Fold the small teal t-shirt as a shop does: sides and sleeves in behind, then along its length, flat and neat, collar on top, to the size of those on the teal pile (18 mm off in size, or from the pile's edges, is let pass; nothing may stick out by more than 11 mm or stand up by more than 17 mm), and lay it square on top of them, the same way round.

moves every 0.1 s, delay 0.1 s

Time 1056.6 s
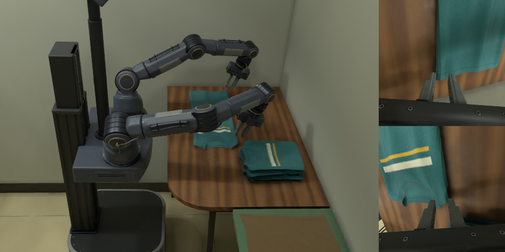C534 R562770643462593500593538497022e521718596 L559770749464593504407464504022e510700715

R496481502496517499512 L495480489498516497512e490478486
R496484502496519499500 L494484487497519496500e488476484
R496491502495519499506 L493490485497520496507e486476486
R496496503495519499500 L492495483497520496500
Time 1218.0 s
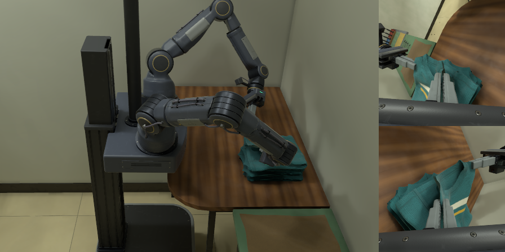C534 R577748590488556582535425556004e531661522 L569743626482554418464574557004e537651701

R496508501499500495500 L494513499502500493500e502503500
R496508500498499494500 L495512500502500493500e501502500
R496508499498499494500 L494512500502501493500
R496508498498499494500 L495513501502501493500
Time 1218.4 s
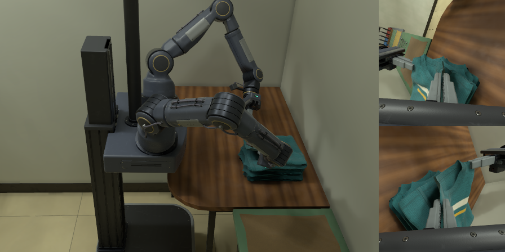C534 R576752590491559580529424559004e530661520 L567748626487557419471576558004e537652702

R497508498498499495500 L496512500502501494500
R497509499498498495500 L496511500502501494500
R497509499499498495500 L496510500502501494500
R497508498499498495500 L497510501502500494500
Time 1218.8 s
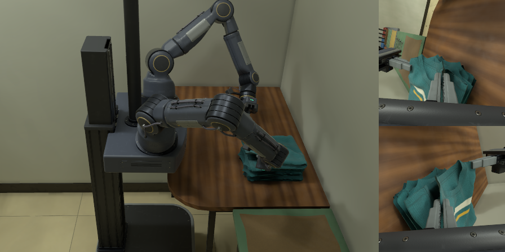C534 R575755589494561579522424561004e530662519 L565753626491560421479577560004e538654704

R497507498499499495500 L498510501502500494500
R497506498499498495500 L497510501502501495500
R498506497499498495500 L498509501501501495500
R498506497499498496500 L498508501501500495500
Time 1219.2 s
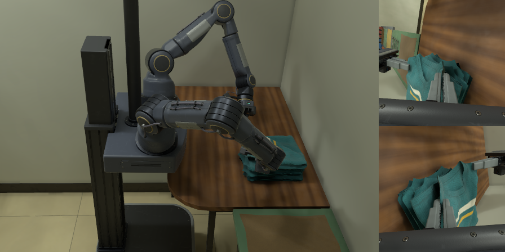C534 R574759588496563578515424563004e529664518 L565758626495562422486577562004e538656706

R498507497499498496500 L498508501502500495500
R498507496499497496500 L498508500502501495500
R498506496500497496500 L498507501502501496500
R499503498 L499504501
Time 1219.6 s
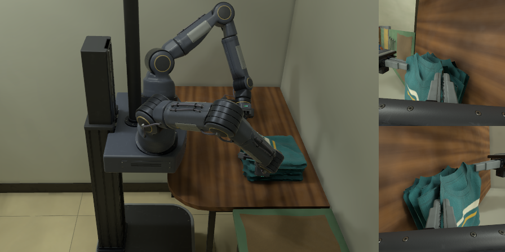C534 R574762587497564577508424564004e529665517 L564761626499564423491577564004e539659708

L499501501500500499500
hold
R499499500
hold
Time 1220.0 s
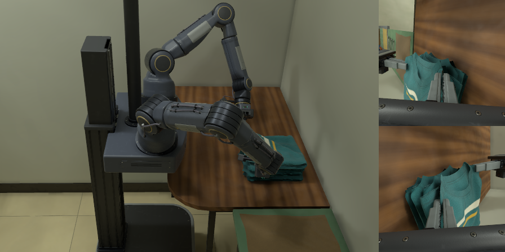C534 R574762586498564577507423564004e529666516 L564762627500564423492576564004e539660709

R499499500500500499508 L499499500500500500510
R499498502 L499498499500500500508
R499496503500500500518 L499496497500500500519
R500495504 L500495496
R500495504500500500510 L500495496500500500521
